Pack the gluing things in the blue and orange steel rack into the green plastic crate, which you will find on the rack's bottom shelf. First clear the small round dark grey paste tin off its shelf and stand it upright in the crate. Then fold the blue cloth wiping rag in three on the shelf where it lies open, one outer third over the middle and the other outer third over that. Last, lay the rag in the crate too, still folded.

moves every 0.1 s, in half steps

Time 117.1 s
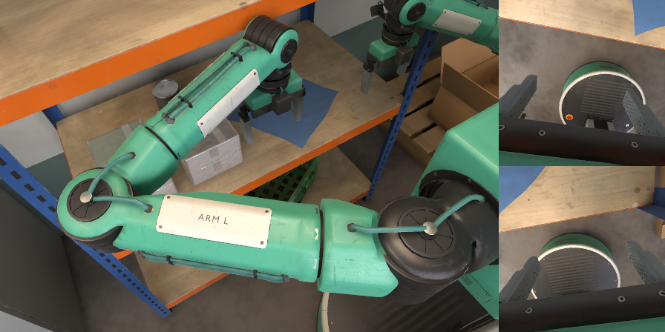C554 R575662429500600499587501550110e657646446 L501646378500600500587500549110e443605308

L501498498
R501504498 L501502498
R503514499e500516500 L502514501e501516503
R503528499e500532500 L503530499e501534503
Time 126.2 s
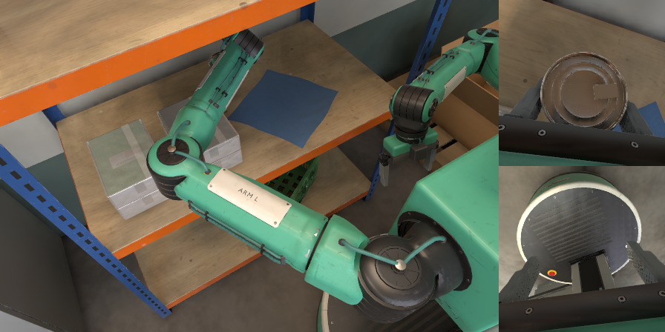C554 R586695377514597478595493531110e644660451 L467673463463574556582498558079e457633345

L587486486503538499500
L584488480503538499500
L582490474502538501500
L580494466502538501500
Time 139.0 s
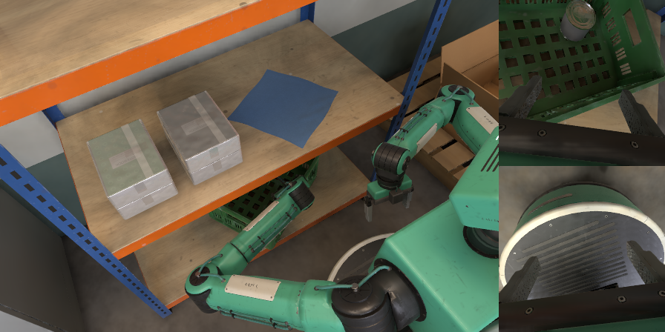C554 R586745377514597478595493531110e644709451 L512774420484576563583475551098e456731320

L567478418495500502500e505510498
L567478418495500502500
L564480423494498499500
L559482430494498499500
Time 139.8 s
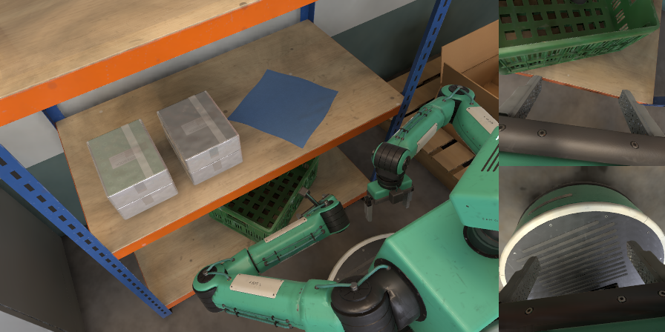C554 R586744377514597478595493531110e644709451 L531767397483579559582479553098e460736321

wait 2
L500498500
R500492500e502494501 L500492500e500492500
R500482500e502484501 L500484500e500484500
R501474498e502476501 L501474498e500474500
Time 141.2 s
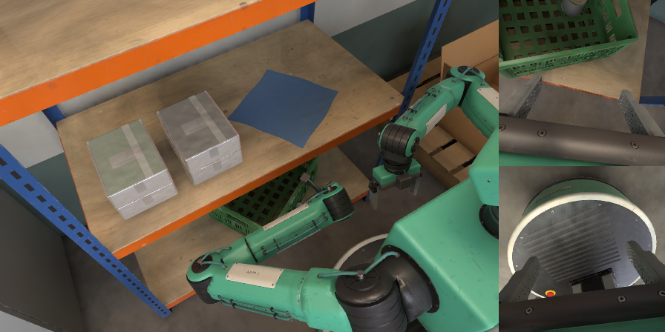C554 R586725377514597478595494531110e644690451 L531748396483579559582479553098e460718322

R501462498e503464499 L500460500e501462498
R501460498e503460499 L501458498e500460500
R501458498e503460499 L501458498e500460500
R500460500e503462499 L500460500e500460500
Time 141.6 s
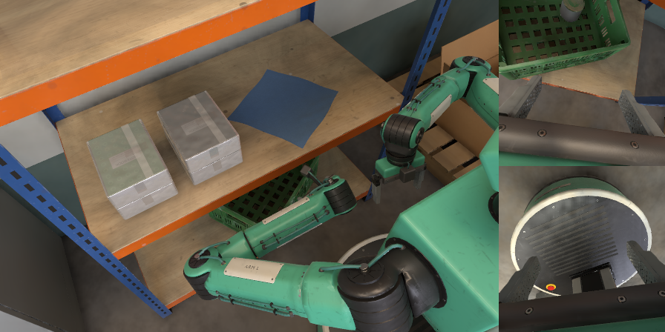C554 R586717377514597478595493531110e644681451 L531740396483579559582479553098e460709322

R500458500e503460499 L500458500e500460500
R503458499e503460499 L501458498e500460500
R503460499e503462499 L501460498e500460500
R501462498e503464499 L500462500e500462500
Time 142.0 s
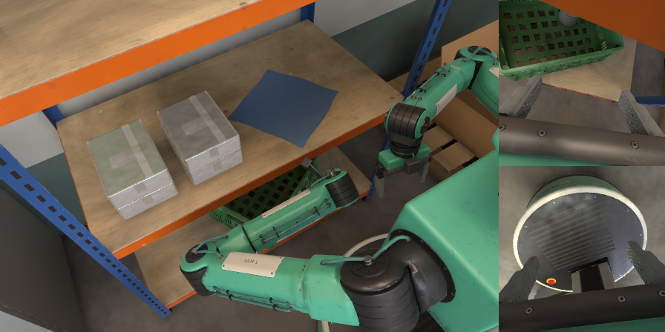C554 R586708377514597478595493531110e644673451 L531731396483579559582479553098e460701322

R500460500e500462500 L500460500e500462500
R500460500e500462500 L501460498e500462500
R501462498e503464499 L501462498e500462500
R501462498e503464499 L500462500e500462500
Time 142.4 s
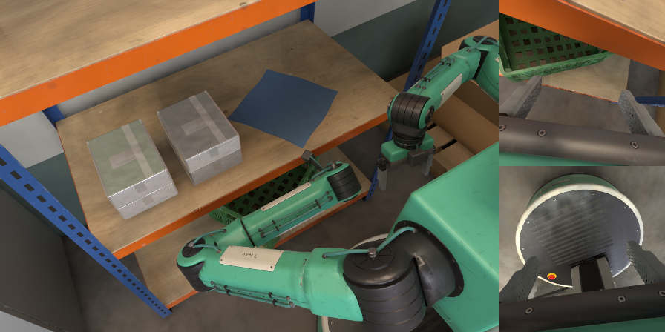C554 R586700377514597478595493531110e644665451 L531723396483579559582479553098e460693322

R501462498e503464499 L500462500e502462501
R500460500e503462499 L503460499e502462501
R501458498e503460499 L503458499e502460501
R501458498e503460499 L501456498e500458500
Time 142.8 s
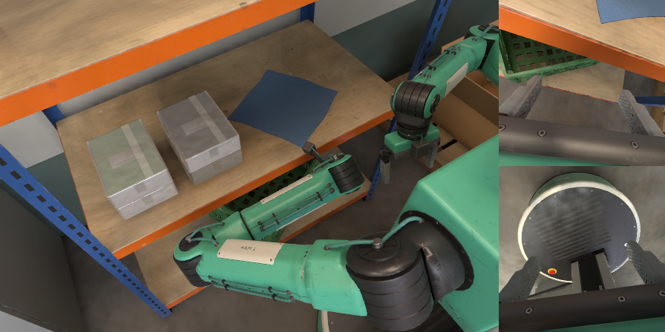C554 R586691377514597478595493531110e644656451 L531714397483579559582479553098e460684322

R501460498e503462499 L500458500e501460498
R500466500e503464499 L500464500e500460496
R500472500e505470498 L501474498e500464496
R501482498e503482499 L501484498e499478497
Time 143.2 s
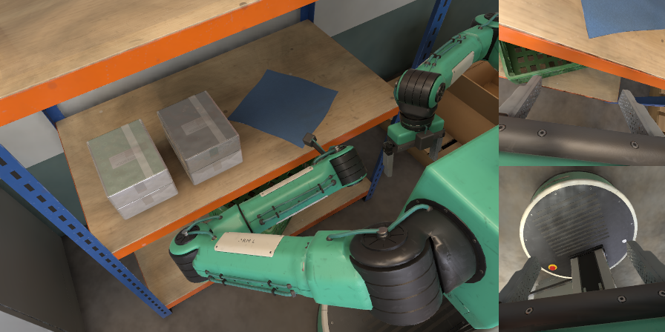C554 R586684377514597478595493531110e644649451 L531707397483579559582479553098e460676322

hold
hold
hold
hold
hold
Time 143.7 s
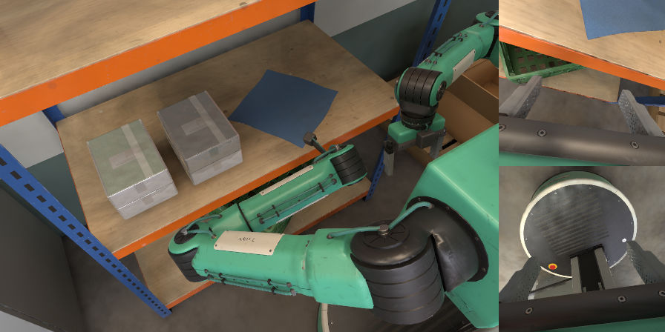C554 R586683377514597478595493531110e644648451 L531706397483579559582479553098e460675321

L493470505493496496505
L484446516485490494511
L476434539481488492500
L475438559479486489500
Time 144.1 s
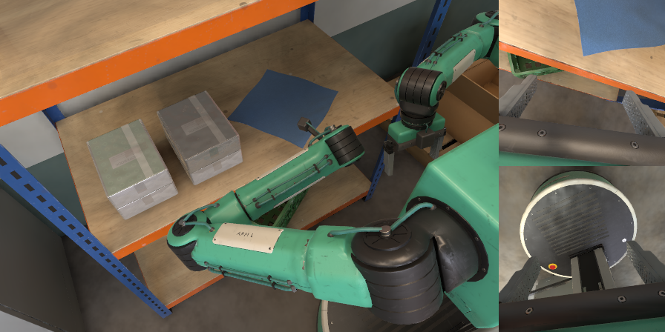C554 R586683377514597478595493531110e644648451 L528698401483585551578480559109e460671327

L475454566475484487500e511468559
L482474567474482486500e519474561
L482488575472482485500e527480563
L480494583471482486500
